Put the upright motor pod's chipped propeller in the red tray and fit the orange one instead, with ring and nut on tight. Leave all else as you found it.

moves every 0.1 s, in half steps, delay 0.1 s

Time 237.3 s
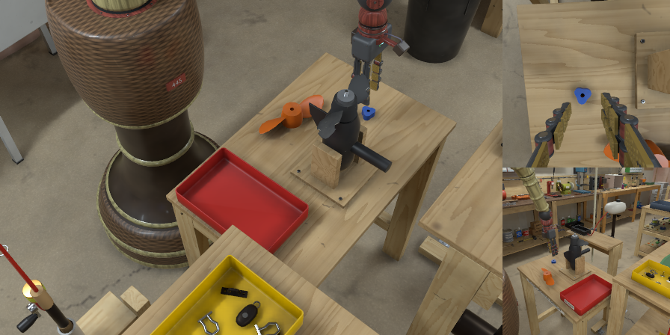C554 R561764503507599490435497424046e497612523

R464398500468502482500
R463398492471504483500
R462396482474506486500
R461398467482508491500
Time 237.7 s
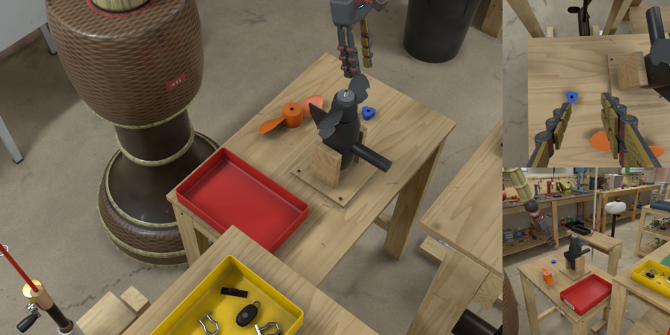C554 R554742502520593468432490427046e480595533

R464404453490512497500
R467414435501514504500
R471424423511516507500
R476434415520518510500
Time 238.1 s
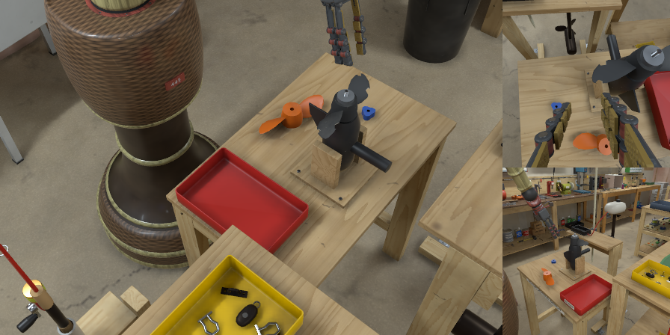C554 R547725494520590462427488432046e465584534

R480446412526520514500
R482458413531518515500
R486466418532516512500
R487476420533514510500
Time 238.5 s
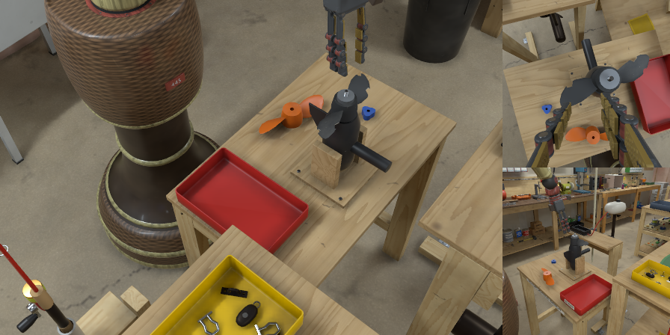C554 R543714476508597477420493441046e463580523

R488492424531512508500
R490522446522510507500
R493548473512506504500
R495544493
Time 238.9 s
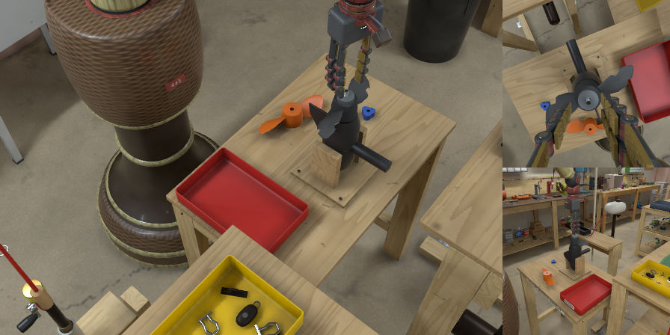C554 R541715460500600499414499448046e467585509

R497526499
hold
hold
hold
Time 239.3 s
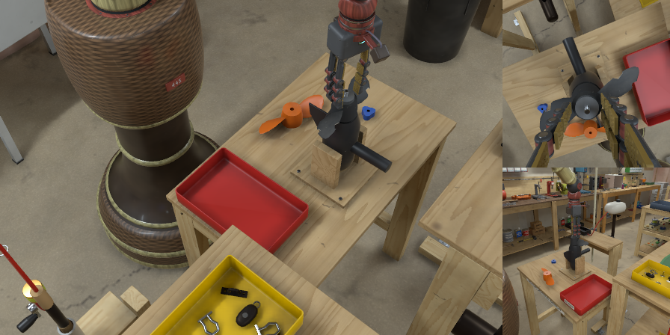C554 R541720459500600500414500449046e470589506

R497498499500500500460
R498498501500500500460
R496498501500500500460
R496496501
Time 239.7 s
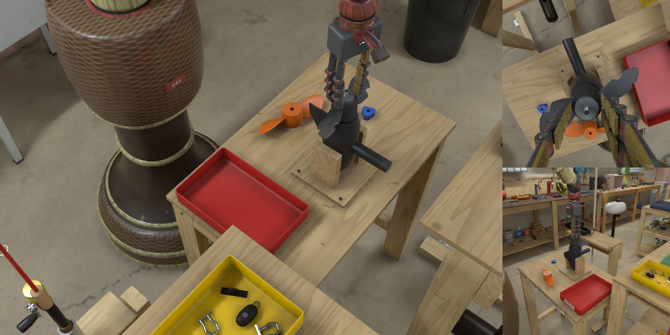C554 R541721459500600500414500449046e470589506

hold
R498496501499500498461
hold
hold
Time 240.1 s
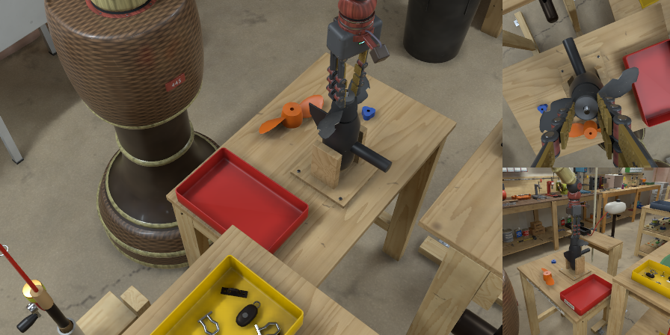C554 R541721459500600500414500449034e470589506

hold
hold
hold
hold
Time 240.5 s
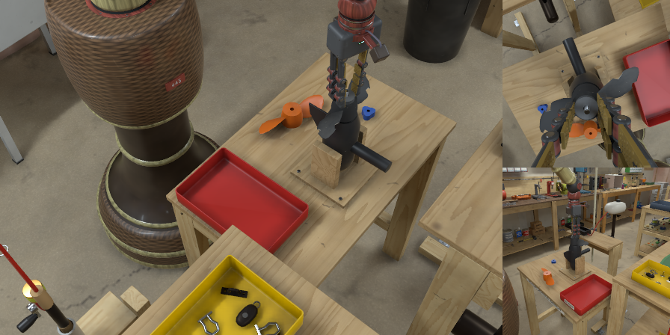C554 R541721459500600500414500449034e470589506

R496476501
R498452501
R501436504497498499500
R510440511493496498500
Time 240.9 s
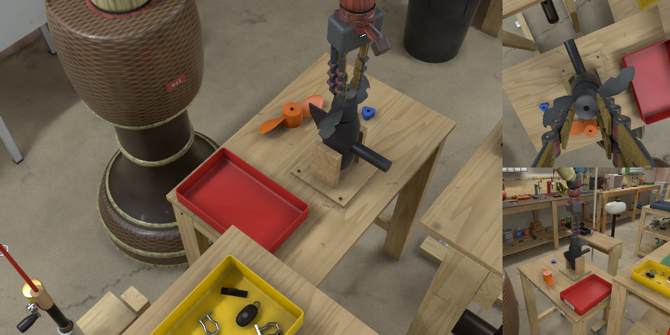C554 R541715459500600499414500449033e468587507

R525456523481494494500
R540472530469492492500
R549488538464490489500
R552496539464488489500
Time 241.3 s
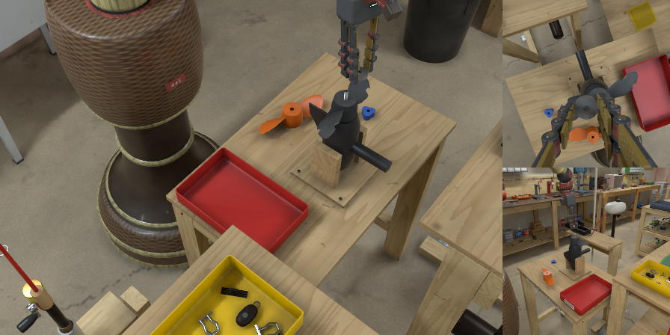C554 R548707464505598483417495445033e465582515

R555508542464488487500
R561520546468488486500
R565540551474486488500
R565560551482486491500
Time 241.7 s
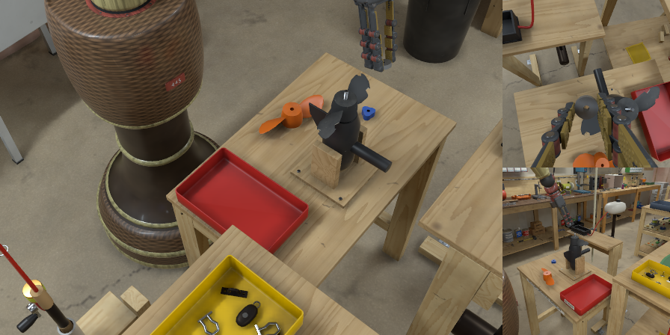C554 R561710474516591461421487440033e469583525

R556582546495488498500
R545596537509490501500
R530604525522492507500
R520608521527494512500
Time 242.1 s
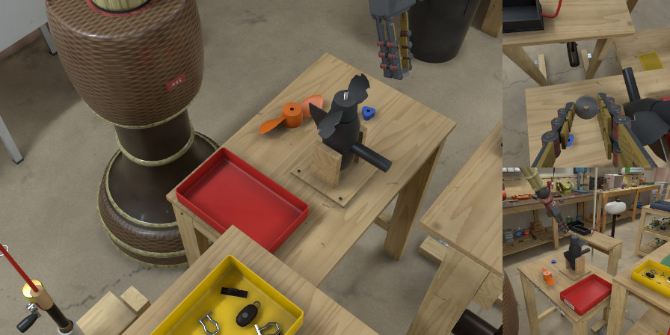C554 R573729483519590462426487434033e482593528

R517610517531496515500
R515612518533496516500
R517612517533496516500
R514610516531496515500
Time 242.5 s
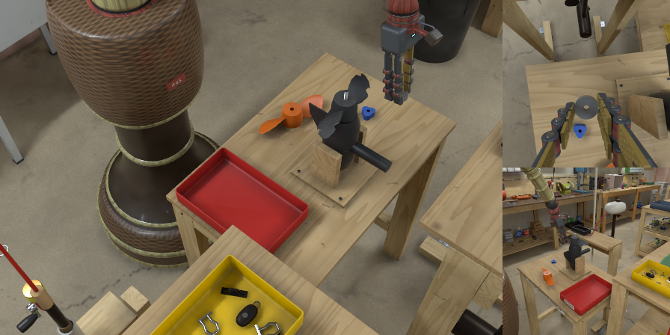C554 R578752487508598483430493429033e496609521

R509604514525496510500
R506598511517498507500
R500588506510500503500
R498576501506500500500
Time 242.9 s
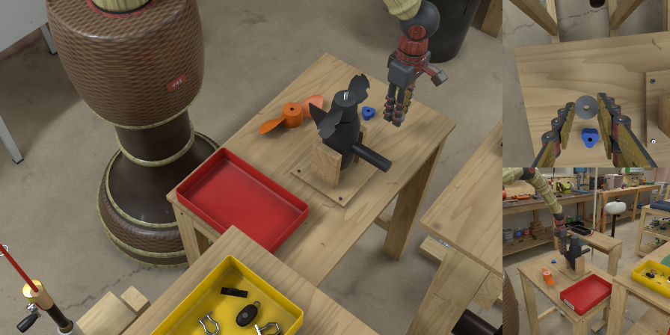C554 R580775490500600498431499427033e507629514

R497550499
R496528499500500500514
R497510499
hold
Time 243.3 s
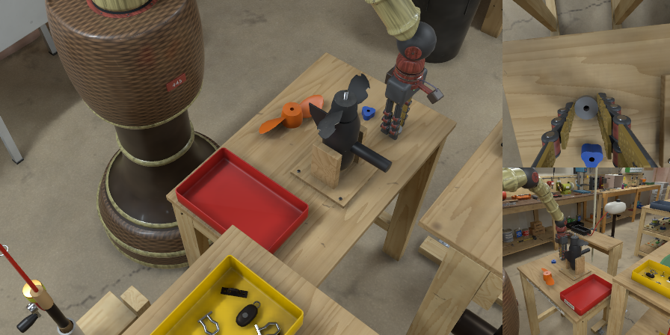C554 R580785490500600500431500427034e510639512

R496500501
hold
hold
hold
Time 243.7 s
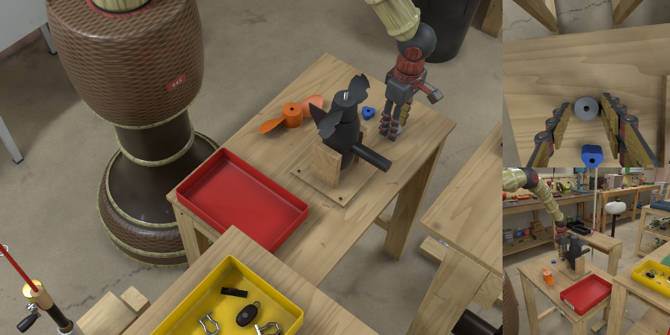C554 R580785490500600500431499427048e511639512

hold
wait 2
R497470499
R496444501499500498503
R489422506499500496500
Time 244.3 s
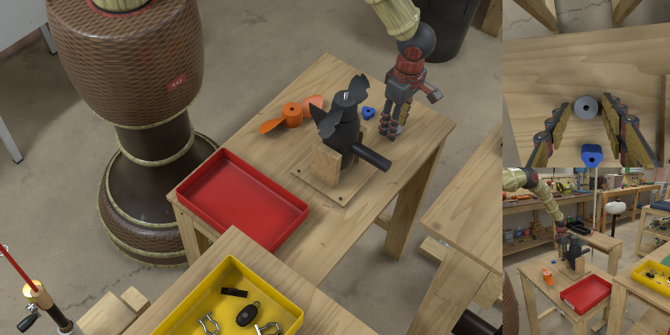C554 R580784490499600500431499427048e510638512

R474416518497498497506
R461408528494498494500
R449406537490498491510
R441408542490498491500
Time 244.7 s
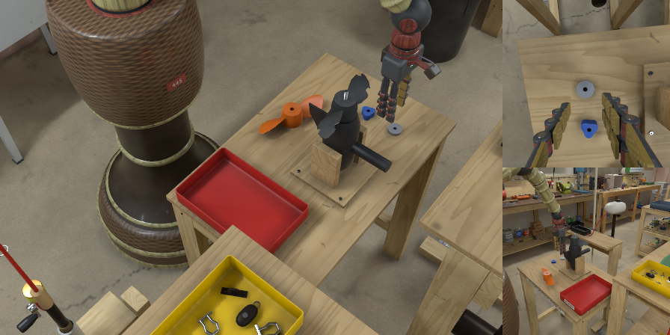C554 R577770492502600498432500427048e503621516

R441406542490496491506
R441406536490498491500
R440404528490500491506
R439404509488502489500
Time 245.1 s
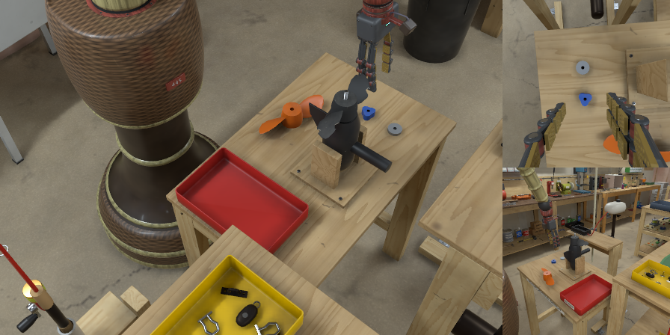C554 R564748501512599489433500426062e488600525

R439404490487506488500
R439410464487512488500
R443416442487516488500
R453430421485520488500
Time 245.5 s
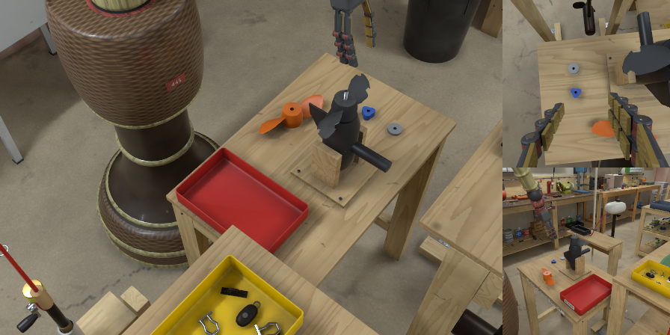C554 R551728500521596480430500428067e468583530

R461440408486522490500
R468452397487524492500
R470462392487524492500
R476480396489522493500
